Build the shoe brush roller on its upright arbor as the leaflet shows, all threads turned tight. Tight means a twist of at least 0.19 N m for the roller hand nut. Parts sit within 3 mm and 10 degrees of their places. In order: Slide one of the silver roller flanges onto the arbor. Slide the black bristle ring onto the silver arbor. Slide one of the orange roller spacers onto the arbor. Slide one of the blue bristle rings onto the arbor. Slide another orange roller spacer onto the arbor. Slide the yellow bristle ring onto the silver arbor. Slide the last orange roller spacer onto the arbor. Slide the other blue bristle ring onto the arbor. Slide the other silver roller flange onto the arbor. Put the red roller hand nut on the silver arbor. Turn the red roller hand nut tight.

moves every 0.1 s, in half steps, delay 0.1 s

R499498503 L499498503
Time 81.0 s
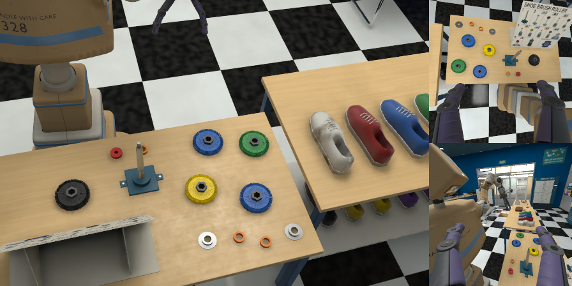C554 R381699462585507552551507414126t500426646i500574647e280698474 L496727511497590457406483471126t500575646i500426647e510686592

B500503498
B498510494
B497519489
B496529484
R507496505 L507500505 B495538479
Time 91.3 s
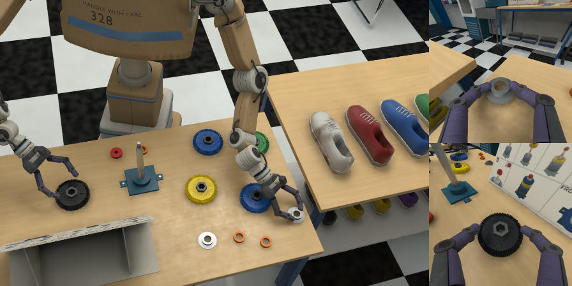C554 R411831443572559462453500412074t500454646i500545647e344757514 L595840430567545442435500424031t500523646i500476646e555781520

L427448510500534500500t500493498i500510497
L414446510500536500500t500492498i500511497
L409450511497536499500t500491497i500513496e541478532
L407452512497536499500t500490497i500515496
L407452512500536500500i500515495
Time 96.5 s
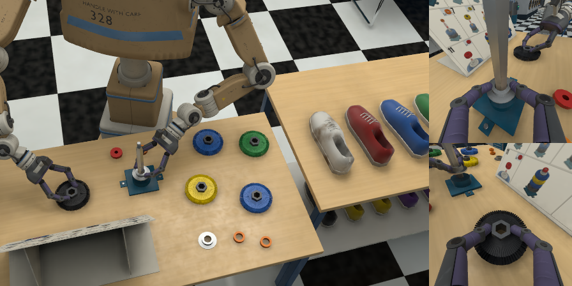C554 R414838441576559472466500406031t500477646i500525647e357759507 L470831458439545435427500568030t500524646i500478646e561780527

Rt500504498i500494498 L505512501
Rt500508497i500488496
R502498503t500512496i500483494
hold
Rt500512496
hold
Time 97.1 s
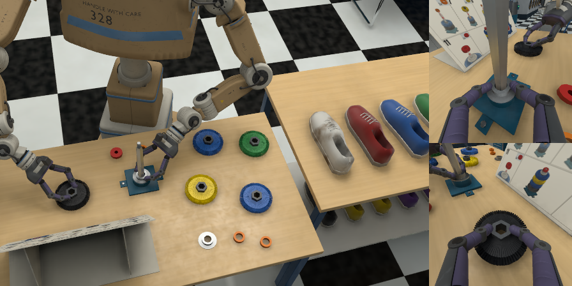C554 R414838441576559472466500406027t500479646i500523646e357759507 L470834458439545435427500568030t500524646i500478646e560781528

hold
R504496502
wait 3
R502470503 Lt500494498i500506498
R506440503 L506500503t500499500i500501500
R513416506500498500500 Lt500502500i500498500
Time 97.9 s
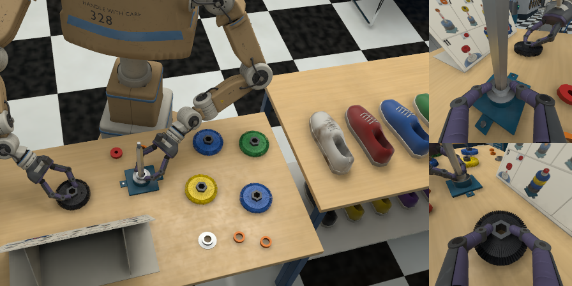C554 R415836441576559472465500406027t500479646i500523646e355758507 L470834458439545435427500568030t500524646i500478646e560781528

R525404511500494500500 L509498504t500504500i500496500
R538402515500494500500 L525490516502498499500t500510500i500489500
R548404519500494500500e479456491 L546478524502494499500t500515499i500485500
R554406522500492500500 L572474516501490497500t500511499
R558412524500492500500 L589478498501486497500t500504500i500493500
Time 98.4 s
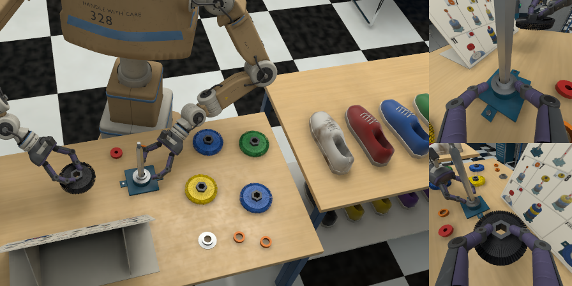C554 R422812443577559474469500405027t500479646i500523646e344747508 L476832461441546434425500566051t500536646i500468646e565779531

R562414527501492497500 L594486478502486499500
R563416529501494497500 L594492462502486499500
R564420530 L593498453502484499500e531464487
R568426535500498500500 L590500448502484499500
R578432536500498500500e532472472 L589500446501484497500
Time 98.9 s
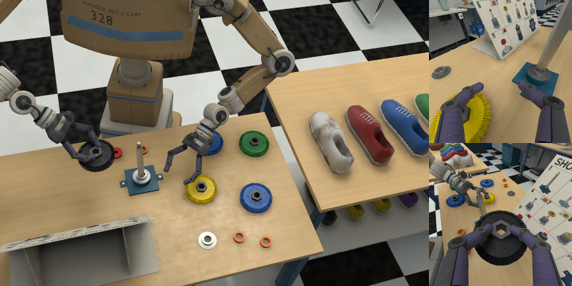C554 R439790450578559478473500404027t500479646i500523646e345740504 L501830454451548428417500556062t500540646i500461646e577769532

R583444536e544476468 L588500449501484497500
R586464529e556488468 L589500451502484499500
R587482524 L591500450503484498500
R572504514499498498500 L590500453503486498500
R547518505e546534492 L590498455503486498500
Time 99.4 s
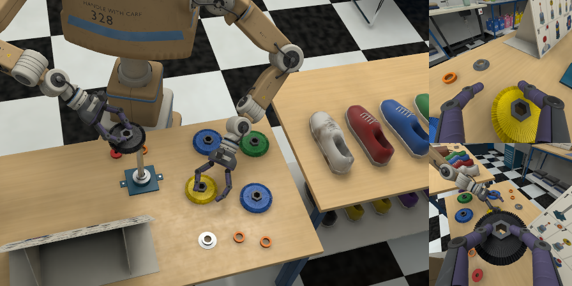C554 R462778457578559479474500403027t500479646i500523646e357735496 L526831438462550422410500544062t500540646i500461646e581762529

R522514501 L591496457503484498500
L593496458503482498500
L590496460503482498500
R498496504 L592496459503482498500
L592500459503482498500
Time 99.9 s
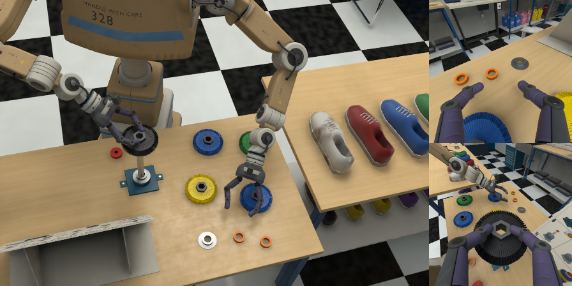C554 R469781458578559480475500403027t500479646i500523646e363740495 L551831425474553419405499530062t500540646i500461646e583759525

L586504457503482498500
L564512463503482498500
L539516471503484498500
L519508485
L503500498501496497500
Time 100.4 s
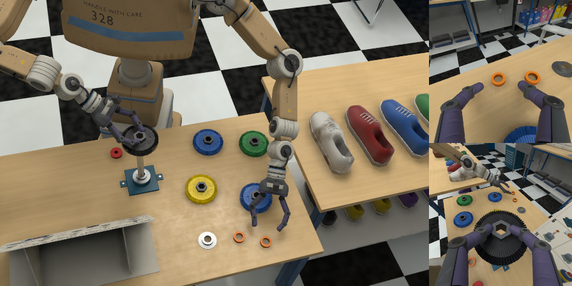C554 R469781458578559479475500403027t500479646i500523646e363740495 L571835414487556418401499515062t500540646i500461646e578762518

hold
hold
hold
hold
R497496502 L497494502
R495496503
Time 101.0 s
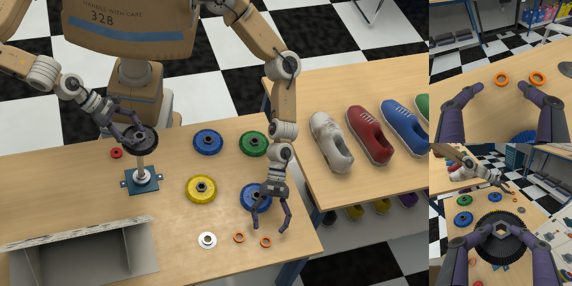C554 R469781458578558479475500403027t500479646i500523646e363740495 L571835414489556418401500514062t500540646i500461646e577762518

hold
R497498502
hold
hold
R499512503500502500500 L496508489t500495500i500505500
R500528504500504500500 L494520473
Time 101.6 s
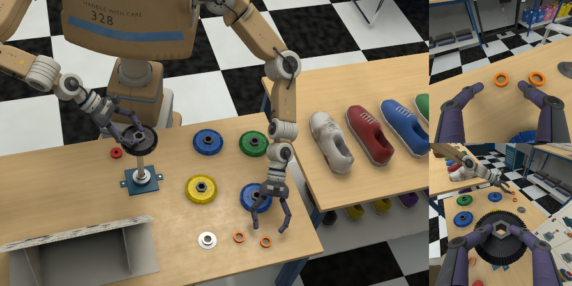C554 R468781457578558480475500403027t500479646i500523646e363740495 L571835414489556418401500514062t500540646i500461646e577762518

R498536504 L492522470t500495500i500505500
R498536504 L492518477t500495500i500505500
R498534504 L494512485t500495500i500505500
R498536504 L497506490t500495500i500505500
R498548504 L498500497t500494500i500505500
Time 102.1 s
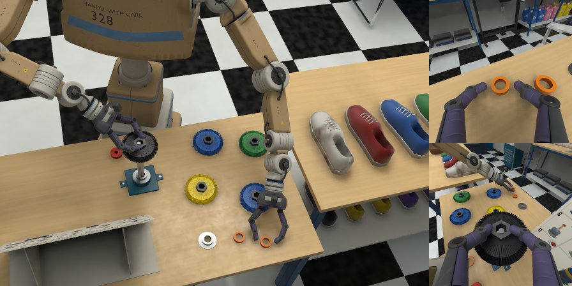C554 R468791458578559478473500404027t500479646i500523646e363746497 L570841407489556418401500514047t500532646i500468646e567767509

R500562504 Lt500494500i500505500
R500574504e516534512 Lt500494500i500505500
R500580504 Lt500494500i500505500
R499580503 Lt500497500i500501500
R499580503 Lt500495498i500506498
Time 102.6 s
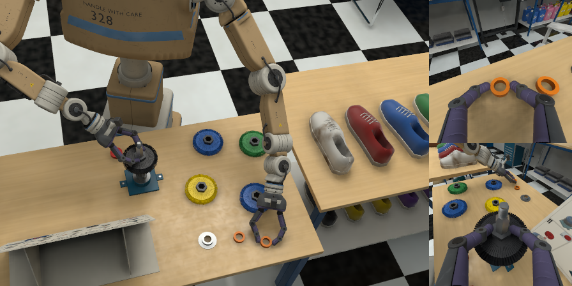C554 R468809458578559478473500404027t500479646i500523646e366755500 L570842406489556418401500514034t500524647i500474647e565767507

R500568504 Lt500492497i500512496
R500556504 Lt500490497i500515496
R501538502 Lt500494498i500509498
R499522503 Lt500495499i500506499
R500508504
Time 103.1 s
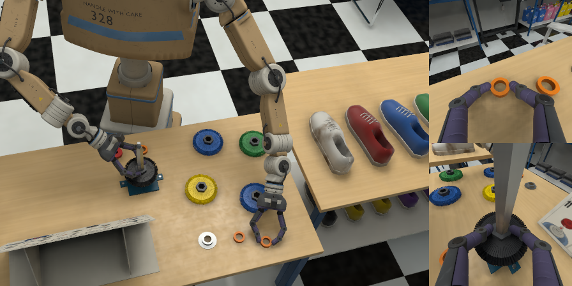C554 R468826458578559478473500404027t500479646i500523646e372763504 L570842406489556418401500514031t500523646i500476646e565767507

hold
hold
Rt500508498i500487496 L481476511500508500500
R499496503t500503499i500495499 L461456520500518500500
Rt500499500i500501500 L435452535500524500500t500495498i500508498
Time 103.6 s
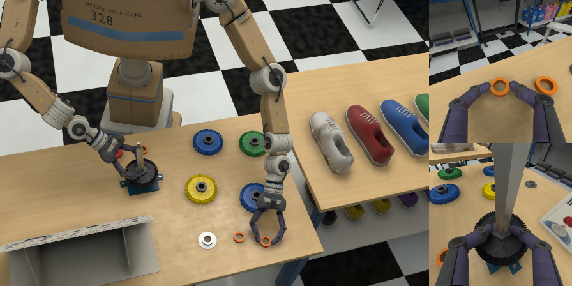C554 R468828458578558478473500404027t500479646i500524646e372764504 L569841406487556418401500516032t500523646i500475646e567766509

R495496503t500497500i500503500 L416460546498524501500t500494498i500510498
R473488506500508500500t500495500i500504500e471494503 L406466549498516501500t500492498i500511497
R448480509501518502500t500482500i500516500 L407468547t500491497i500513496
R423480507501526502500t500484500i500513500 L419472540t500490497i500514496e513494518
R410484503501530502500i500508500 L439478530500502500500t500489496i500516495
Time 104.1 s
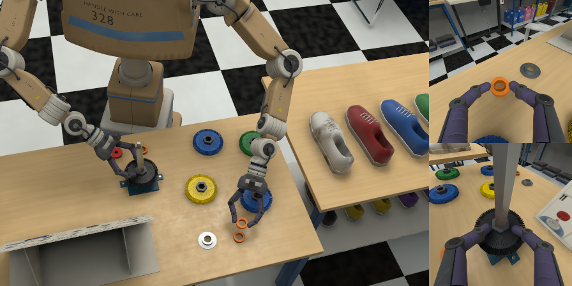C554 R463826459576559473467500406043t500471646i500531647e365763506 L548831418475556421405500530031t500523646i500475646e578762520

R404488502501532502500t500497500 L464488518t500491497i500513496
R404492502501534502500 Lt500495498i500508498
R406492501501534502500e438494540 Lt500496499i500507498
R406492501502534503500
R408492500503532505500
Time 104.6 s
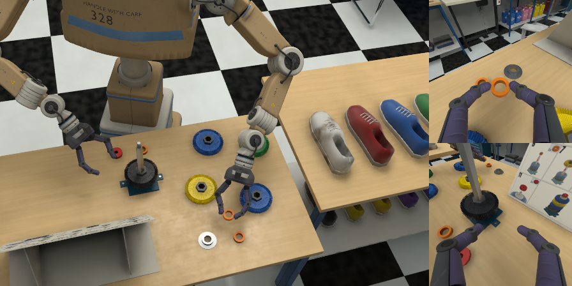C554 R437823459563561453440500420061t500460646i500539647e345763518 L539829422475556421405500531032t500524646i500475646e580761522

R405490499505532504500 Li500506499
R408492497504534502500
R420492497502532503500e468484528
R444494500502526503500
R469494499501520502500
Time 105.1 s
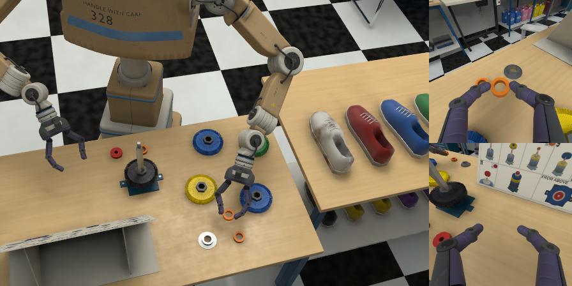C554 R413821458545565439419500441061t500460646i500539647e333759528 L539829422475556421405500531032t500524646i500475647e580761522

R489498502
R497498502500504500500
hold
hold
hold
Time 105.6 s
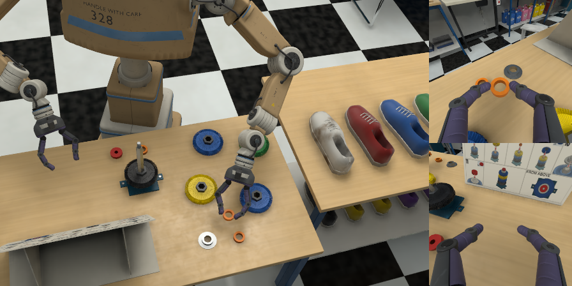C554 R409821458538566435414500449061t500460646i500539647e332759530 L539829422475556421405500531032t500524646i500475647e580761522

hold
R501498502
hold
R501498502
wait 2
R499496503 L498494501
R499486503e506514519 L498486501e490508510
R499470503e517522541 L498470501e479510524
R499458503e523518549 L498456504e473506529
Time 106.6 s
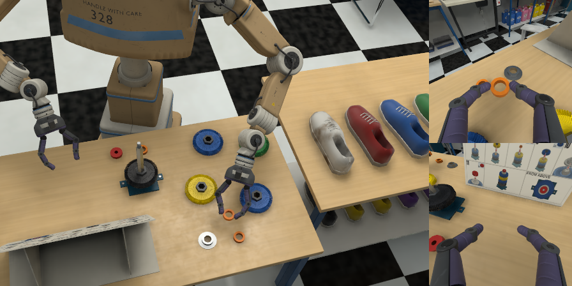C554 R409819457538566435414500449061t500460646i500539647e333761531 L539827421474556421405500531032t500524646i500475647e579762523

R498452501e528510544 L498450504e469502527
R498454501e533508541 L498454504e465502523
R498464501e538508538 L499464503e459502517
R498480501e539518535 L499480503e457514513
Re526520522 Le472518507
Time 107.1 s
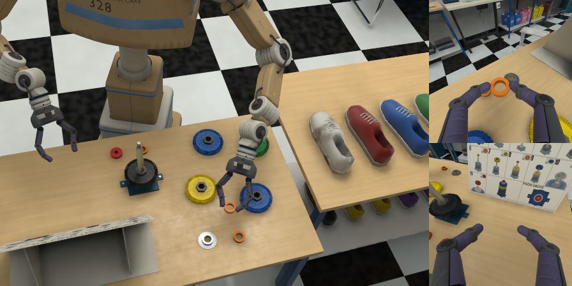C554 R409809457538566436414500449061t500460646i500539647e340763543 L539816422475556421405500531032t500524646i500475647e571762530

hold
R499498503
R499496503500500500500
hold
L484486512500504500500
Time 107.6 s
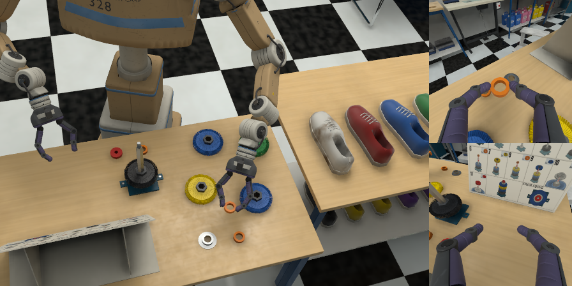C554 R409809458538566436414500449061t500460646i500539647e344766546 L539816422475556421405500531032t500524646i500475647e568765531

R498498501 L460474523500510500500
L441464534500512500500
L429456541500510500500
L425454546501510502500i500508498
L420452546499512503500
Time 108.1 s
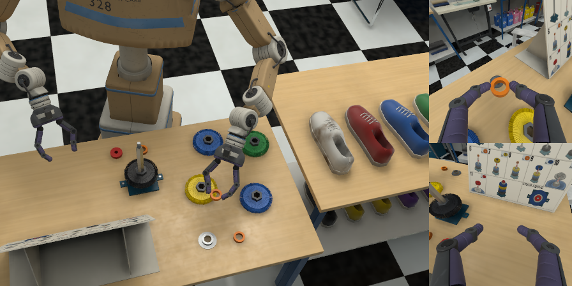C554 R409809458538566436414500449061t500460646i500539647e344766546 L526808430469556424408500538032t500524646i500475647e569765535

L422452545498512501500t500494498i500510497
L422452545500514500500t500493498i500511497
L425452546500514500500t500491497i500513496
L423454547500514500500t500490497i500514496
L421454548501516502500t500489497i500516495
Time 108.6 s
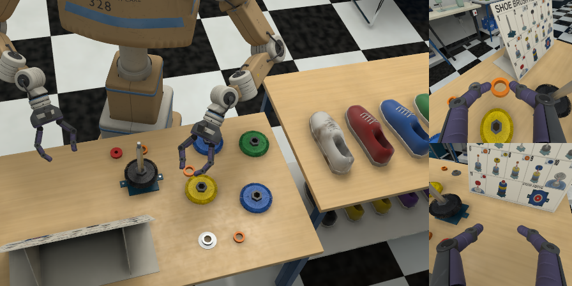C554 R409809457538566436414500449061t500460646i500539647e344766546 L505796442460556428413500549031t500523646i500476646e568766538

L423456547501516502500
L421458548500516500500
L418460547500516500500t500491497i500514496
L418466542501516502500t500490496i500515495
L417474536501516502500t500491497i500514496
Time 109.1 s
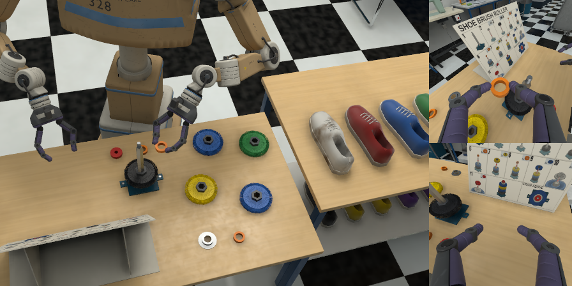C554 R409809458538566436414500449061t500460646i500539647e344766546 L484785455450556434420500560031t500523646i500476646e563768533

L430492519500514500500i500513496
L447508505500512500500t500493498i500510497
L471512498t500496499i500506498
hold
hold
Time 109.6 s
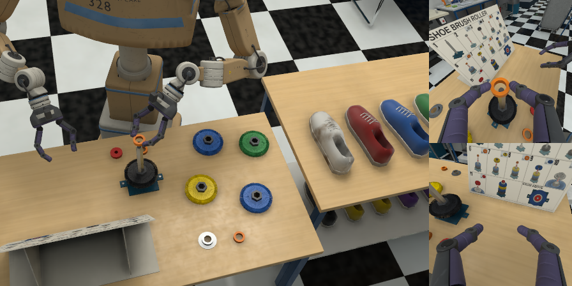C554 R409809457538566436414500449061t500460646i500539647e344766546 L470785458444556439426500567031t500524646i500476646e553772528

hold
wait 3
L503498501
hold
hold
L501516502
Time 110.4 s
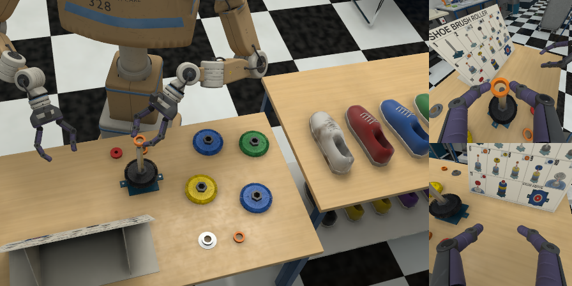C554 R409809458538566436414500449061t500460646i500539647e344766546 L470785458444556439426500567032t500524646i500475646e554772528

L499532503500502500500
L500538504t500495499i500507499
L502536503
L501536502
L501538502
